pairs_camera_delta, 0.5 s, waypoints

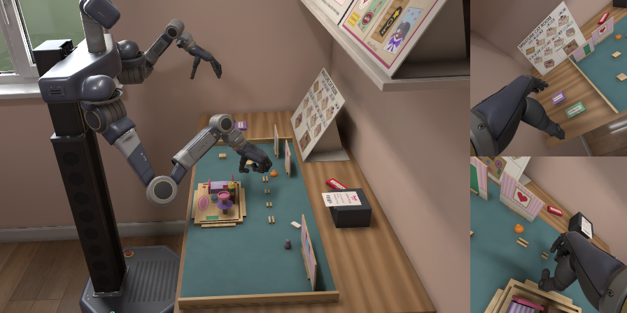R 72 62 1533, 2 87 50, 100 -1 -3, 25, tips 16 19 106, 16 73 108, 6 43 75, -10 41 66, -21 39 60. L -130 -354 1870, 4 87 49, -100 5 0, 96, tips 15 12 123, 21 -106 124, 4 -106 125, -13 -107 122, -28 -104 102. Base. Camera 1697, -4 -87 -49

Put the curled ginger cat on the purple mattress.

R: position x=+61 y=-13 z=+86 rotation rx=+0.9 ry=+30.4 rz=+16.3 grip=-1 thumb thumb_x=+0 thumb_y=+1 thumb_z=+0 index index_x=+0 index_y=+0 index_z=+0 middle middle_x=+0 middle_y=+1 middle_z=+0 ring ring_x=+0 ring_y=+0 ring_z=+0 little little_x=+0 little_y=+0 little_z=+0 | L: position x=+0 y=+0 z=+0 | base forward=+0 left=+0 turn_left=+0.0
